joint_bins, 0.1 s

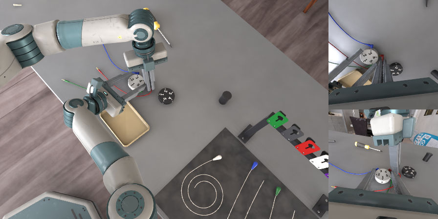R joints 79 -21 -111 74 -164 76 105, 673 320 25, 87 23 -43, 25 -97 -1, 59. L joints 67 38 -57 75 -99 94 107, 712 279 21, 0 -27 -96, 97 -23 6, 3. Torso joints 676. Camera 466 -60 853, 27 26 -93, 84 -53 10

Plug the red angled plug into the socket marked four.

128 128 128 128 128 128 128 89 128 128 128 128 128 128 128 0 128
